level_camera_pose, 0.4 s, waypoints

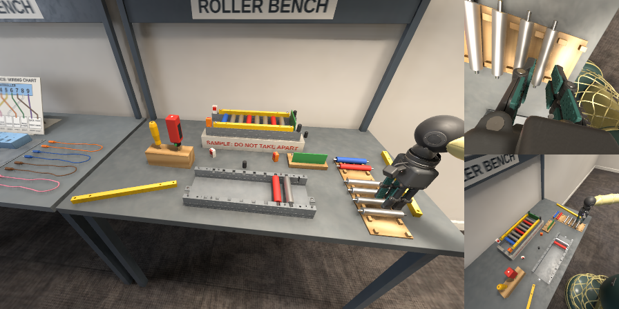R 480 458 376, -1 100 0, -12 -1 -99, 29. Base. Camera 542, 0 61 80, 100 0 0
R620615344499600500488499401029 B500500500

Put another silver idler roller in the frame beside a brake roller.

R621616344500600499488499401029
